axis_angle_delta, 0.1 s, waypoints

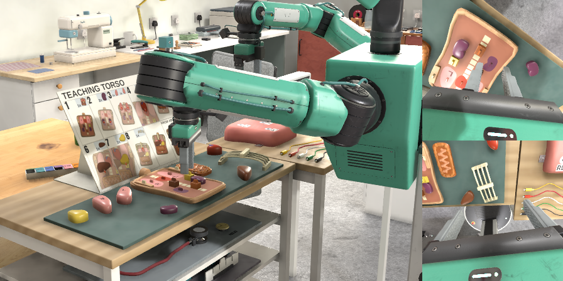R 480 -142 1035, 0 0 -100, 0 -100 0, 110. L 498 192 873, 0 0 -100, -24 97 0, 36. Camera -296 1529 1411, 46 -84 -29, -88 -47 0

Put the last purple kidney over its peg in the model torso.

right position: 0.1 0.0 0.0
left position: -0.5 2.6 0.3; rotation: 0.01 0.01 1.00 9.0
